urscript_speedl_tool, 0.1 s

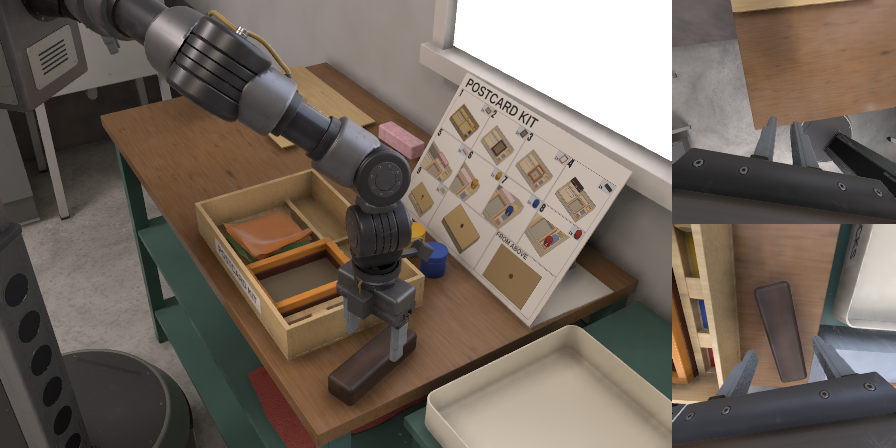R 55 770 767, 0 100 0, 74 0 -67, 76. L -523 637 1587, 26 97 4, 16 0 -99, 20. Base. Camera 842, 0 59 81, 100 0 0

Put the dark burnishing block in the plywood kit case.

speedl(in_tool([-0.002, -0.005, 0.065, 0.00, 0.00, 0.00]), a=5) # right
rq_move(79) # right
speedl(in_tool([0.000, 0.000, 0.000, 0.00, 0.00, 0.00]), a=5) # left
rq_move(208) # left
set_base([0.000, 0.000, 0.00])
